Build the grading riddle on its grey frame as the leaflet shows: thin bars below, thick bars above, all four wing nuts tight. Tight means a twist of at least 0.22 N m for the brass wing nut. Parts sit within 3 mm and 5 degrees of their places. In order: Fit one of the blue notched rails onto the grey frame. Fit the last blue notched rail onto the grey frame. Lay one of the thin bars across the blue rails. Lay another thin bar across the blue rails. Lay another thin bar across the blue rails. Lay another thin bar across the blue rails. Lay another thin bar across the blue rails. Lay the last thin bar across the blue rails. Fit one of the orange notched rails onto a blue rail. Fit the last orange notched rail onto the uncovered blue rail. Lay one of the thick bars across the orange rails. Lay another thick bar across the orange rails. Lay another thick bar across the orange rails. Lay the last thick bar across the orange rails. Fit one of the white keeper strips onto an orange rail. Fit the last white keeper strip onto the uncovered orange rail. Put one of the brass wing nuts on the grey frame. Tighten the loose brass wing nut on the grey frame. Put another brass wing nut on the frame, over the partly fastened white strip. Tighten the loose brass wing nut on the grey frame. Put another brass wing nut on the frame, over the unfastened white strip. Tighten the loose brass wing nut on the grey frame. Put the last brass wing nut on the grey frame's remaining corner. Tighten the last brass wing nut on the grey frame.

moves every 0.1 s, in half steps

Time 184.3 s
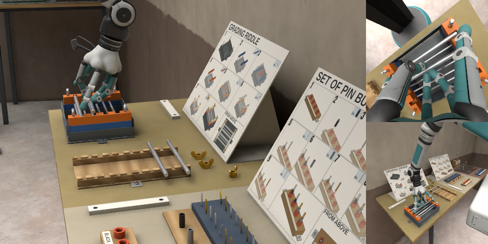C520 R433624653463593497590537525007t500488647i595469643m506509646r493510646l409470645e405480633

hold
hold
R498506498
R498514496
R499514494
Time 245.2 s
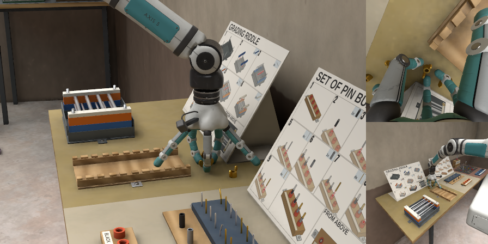C520 R510642581500600500500500600036t500474647i613463629m516521646r485521647l387463629e424526592

R498500500
hold
hold
Rt500502500m499499500r501499500
Rt500505500m497496500r503496500
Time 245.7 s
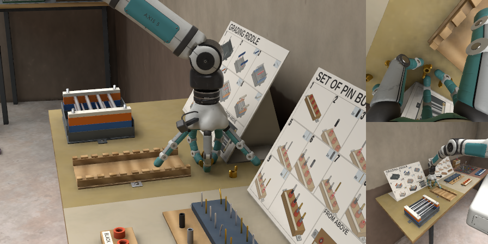C520 R510642581500600500500500600034t500476647i613463629m515521646r485521646l387463629e424526592

hold
Rt500505500m497496500r503496500
Rt500505500m497496500r503496500
Rt500505500m497496500r503496500
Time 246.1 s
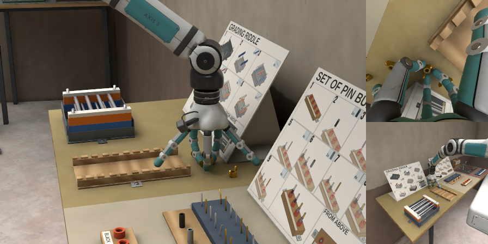C520 R510642581500600500500500600021t500482647i613463629m512516647r489516647l387463629e424526592

Rt500505500m497496500r503496500
Rt500505500m497496500r503496500
Rt500505500m497496500r503496500
Rt500501500m497496500r500499500
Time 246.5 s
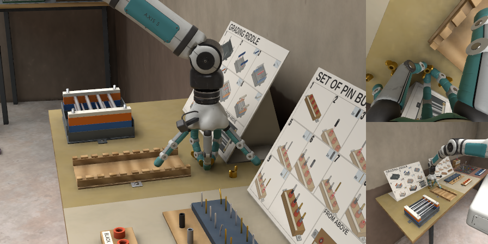C520 R510642581500600500500500600013t500486648i613463629m509512647r491513647l387463629e424526592

Rt500502499m499499499r501498499
Rt500507496i497501502m497496497r503495497l501501501
Rt500511494i494502505m495494495r506492495l505502504
Rt500512493i494502505m494492494r506491494l507502506
Ri494502505l506502505
Ri494502505m495493495l506502505
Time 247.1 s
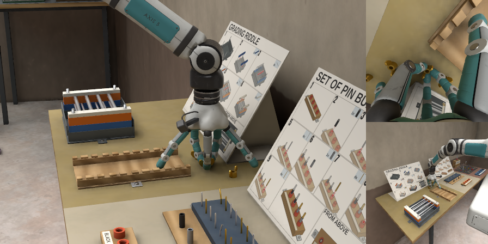C520 R510642581500600500500500600011t500488646i606465634m508511646r492512646l393465635e424526592

R496498500t500510494i494502504l506502505
R496492500i494502504l506502504
R498482500i494502504l506502504
R498466500i494502504
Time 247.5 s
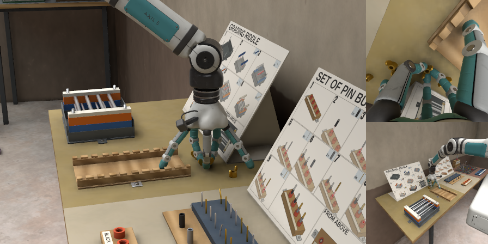C520 R510641581500600500500500600011t500488646i599468639m508511646r492512646l401468640e424525592

R496452504i493502504l505502503
R482442518i493502504
R464440537i494502503l504501502
R445450555
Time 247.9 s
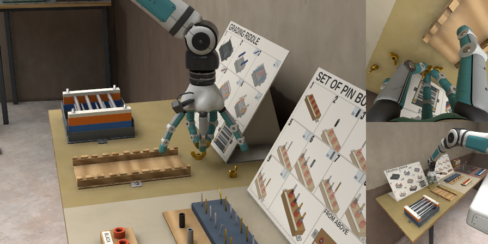C520 R507630584500600500500500600011t500488646i591470644m508511646r492512646l406469643e422510594

R431464570r506492495l503501501
R427470575
R427472575l503501501
R427472573
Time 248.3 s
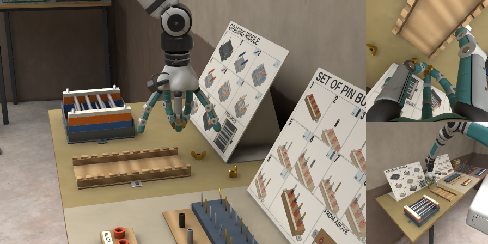C520 R492624600501600500500500600011t500488646i590471645m508511646r492512646l409470644e417491601

R427472575
R427472575
R427472573
R427472573
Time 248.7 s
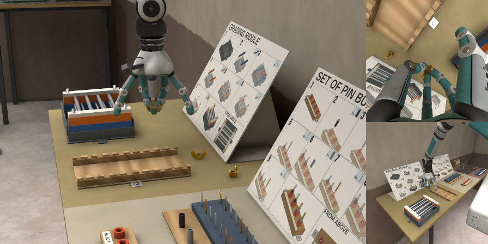C520 R477618616500600499500501600011t500488646i590471645m508511646r492512646l410471645e410478610

R427474573
R431476568
R440480561
R454498546
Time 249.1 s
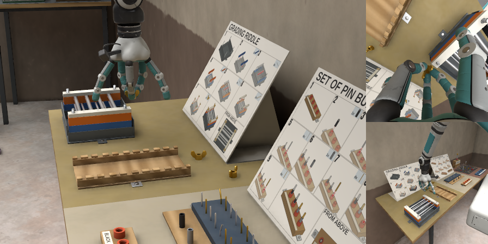C520 R463613631500600499500501600011t500488646i590471645m508511646r492512646l410471645e402469617

R467516531
R483522514
R494518503
R498508498
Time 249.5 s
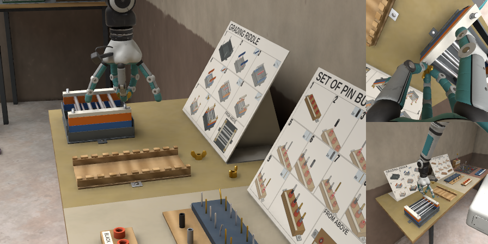C520 R458617635500600499500501600011t500488646i590471645m508511646r492512646l410471645e402471620

hold
R498498498
hold
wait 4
R500498496
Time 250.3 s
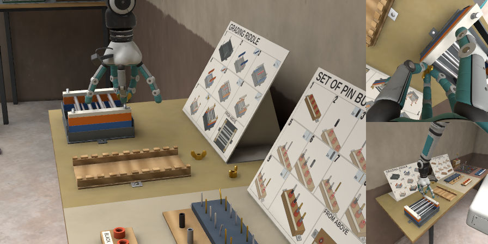C520 R458618635500600500500500600011t500488646i590471645m508511646r492512646l410471645e403471620

hold
hold
hold
R498504498
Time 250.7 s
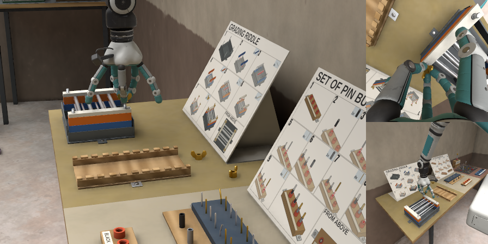C520 R458618635500600500500500600011t500488646i590471645m508511646r492512646l410471645e403471620

R500510498
R500512498
R500508498
R498506498
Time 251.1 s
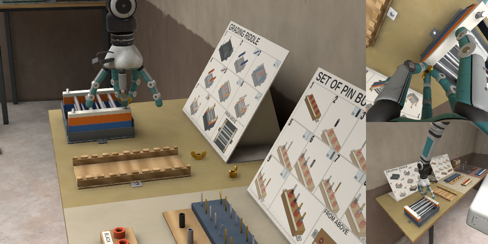C520 R459620635500600500500500600011t500488646i590471645m508511646r492512646l410471645e404473621

R498506498
hold
hold
hold
R500500498500538498500
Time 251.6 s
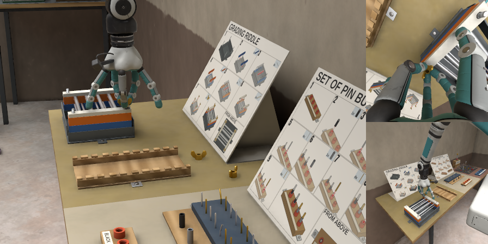C520 R459621635500600500500500600011t500488646i590471645m508511646r492512646l410471645e404473621

R500500498500578498500
R498498498500594500500m494494496r505490494l501500501
R498498498502594500500
R498500498502594500500
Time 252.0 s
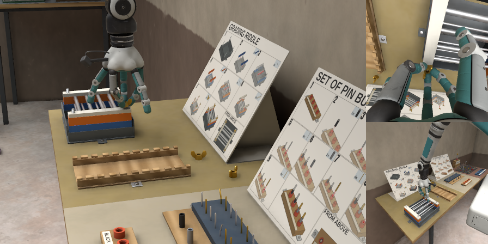C520 R459621635500600500558500582011t500488646i590471645m509511646r493512646l410471645e404473621

R498498498500590500500
R498498498500558500500
hold
Rt500508495m493496496r503491495
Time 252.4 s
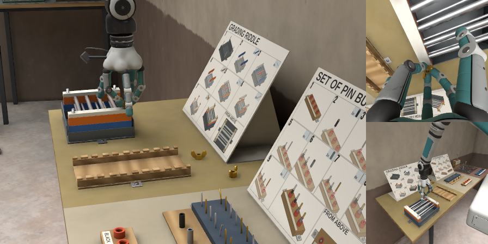C520 R458621635500600500587500550011t500488646i590471645m509511646r493512646l411471645e404473621

Rt500507496m494497497r502492496
Rt500505497m496498498r501494497
Rt500502499m499499499r501498499
Rt500501500m501500500r501500500
Rt500499500r500501500
Rm500501500
